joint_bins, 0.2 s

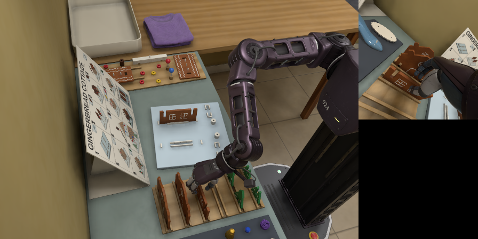R joints 99 2 -114 85 57 -68 100, 566 91 935, 7 0 -100, 100 -6 7, 27, tips 13 20 104, 19 59 105, 5 59 105, -8 33 56, -18 33 50. Torso joints 652. Base. Camera 770 432 1750, -20 -58 -79, -96 27 5

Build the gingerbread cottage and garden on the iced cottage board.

123 127 127 125 125 130 128 84 128 128 128 128 128 128 128 128 128 128 128 128 128 128 128 128 128 128 128
